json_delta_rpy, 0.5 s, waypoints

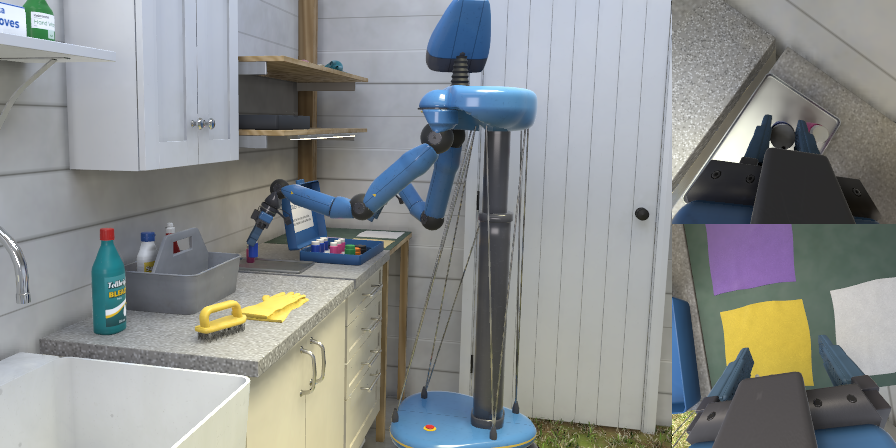R 449 -465 112, 44 0 -90, 0 -100 0, 94. L 755 254 94, 44 20 -88, 41 -91 0, 34. Base. Camera -253 2765 538, 26 -96 -14, -96 -26 1

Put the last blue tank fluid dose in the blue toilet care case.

{"right": {"position": {"x": -0.1, "y": -0.1, "z": -0.1}, "rotation": {"roll": -0.1, "pitch": 0.4, "yaw": 0.0}}, "left": {"position": {"x": -78.8, "y": -12.2, "z": 13.0}, "rotation": {"roll": -0.3, "pitch": 0.2, "yaw": -13.4}, "grip": 0.32}, "base": {"forward": 0.0, "left": -0.2, "turn_left": 0.0}}
